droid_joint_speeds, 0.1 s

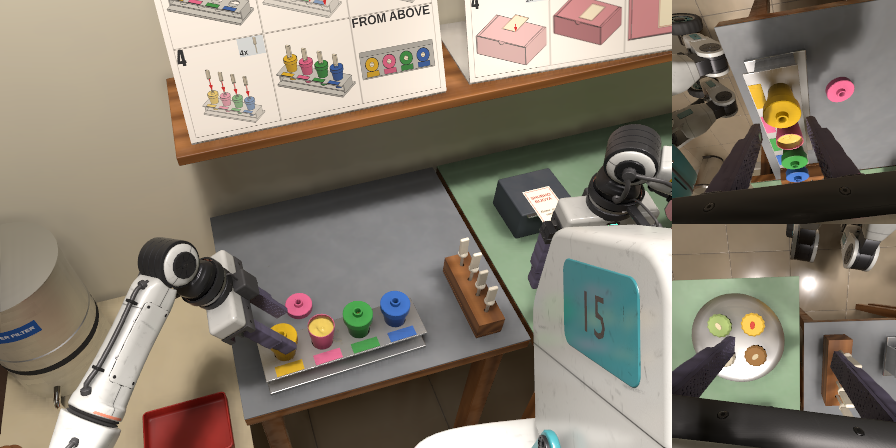R joints 122 40 -96 99 -63 101 -119, 422 -177 170, 0 0 -100, 0 100 0, 128. L joints 107 79 -87 105 121 -90 -49, 406 306 123, 8 -48 -88, 98 18 0, 59. Torso joints 207. Base. Camera -87 225 932, 66 -2 -75, -9 -99 -5

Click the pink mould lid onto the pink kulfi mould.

[0.00, 0.00, 0.00, 0.00, 0.00, 0.00, 0.01, 0.00, 0.43, -0.25, -0.44, -0.39, 0.08, -0.03, -0.14, 0.54, 0.001, 0.000, 0.000, 0.00]
